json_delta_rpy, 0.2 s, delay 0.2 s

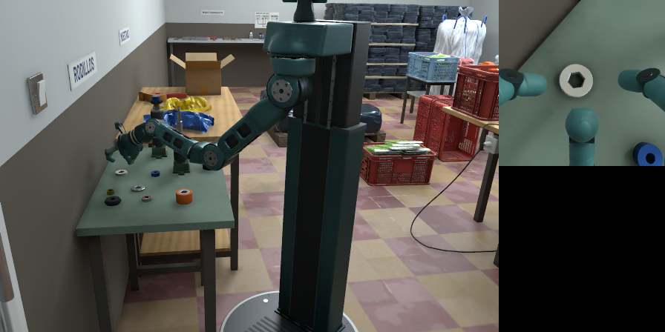R 238 -661 64, -13 -63 -77, -88 43 -21, 58, tips 0 -44 145, 40 23 153, 19 -11 99. Base. Camera 1015 725 636, -68 -64 -36, -69 73 2

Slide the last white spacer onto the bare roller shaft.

{"arm": {"position": {"x": 0.6, "y": -3.3, "z": -6.2}}}
